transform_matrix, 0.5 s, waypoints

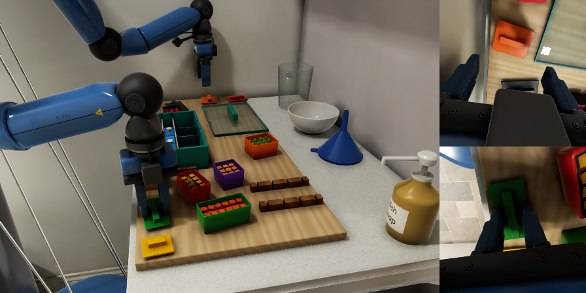R 339 -263 40, 0 0 -100, 99 15 0, 30. L 529 357 107, 0 0 -100, 0 -100 0, 94. Base. Camera 369 -827 445, 16 88 -45, 98 -18 -2
right matrix: -0.148 0.989 0.000 0.339 0.989 0.148 -0.003 -0.263 -0.003 -0.001 -1.000 0.040; gripper: 0.030
left matrix: 1.000 0.000 0.000 0.529 0.000 -1.000 0.000 0.357 0.000 0.000 -1.000 0.107; gripper: 0.094
base: 0.000 0.000 0.000

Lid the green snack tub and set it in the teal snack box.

right matrix: -0.148 0.989 -0.002 0.338 0.989 0.148 -0.002 -0.263 -0.002 -0.002 -1.000 0.038; gripper: 0.000
